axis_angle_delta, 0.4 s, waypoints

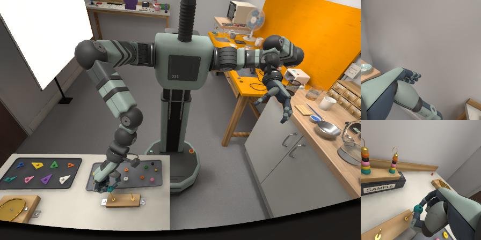R 590 -267 92, 28 15 -95, 44 -90 -1, 8, tips 15 24 90, 15 53 92, 5 37 57, -9 35 50. L 456 261 351, 60 -61 -52, -68 -73 8, 81, tips 13 10 103, 18 -89 104, 3 -89 105, -11 -90 102. Base. Camera 861 -95 682, -72 11 -68, 7 99 9

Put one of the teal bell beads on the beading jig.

right position: 0.5 -0.2 -1.7; gripper: 0.5; thumb: 0.0 0.2 -0.1; index: 0.0 -0.3 -0.1; middle: 0.0 0.0 0.0; ring: 0.0 0.0 0.0
left position: 0.0 0.0 0.0; rotation: 0.47 0.88 0.01 0.1
base: 0.0 0.0 0.0
